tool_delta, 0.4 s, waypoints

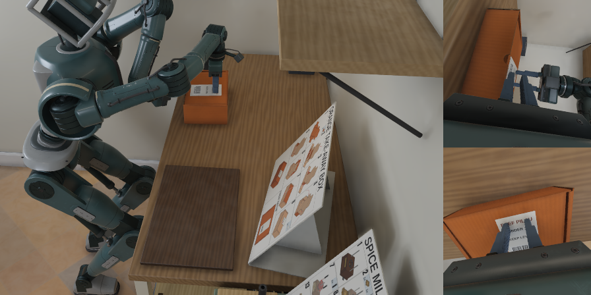R -14 872 1413, 0 100 0, -2 0 -100, 30. L -131 860 1396, 80 19 58, 24 -97 -1, 13. Base. Camera 968, 1 63 77, 100 -1 0

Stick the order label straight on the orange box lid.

R466500501500500500500 L529500496502516497500 B500500500
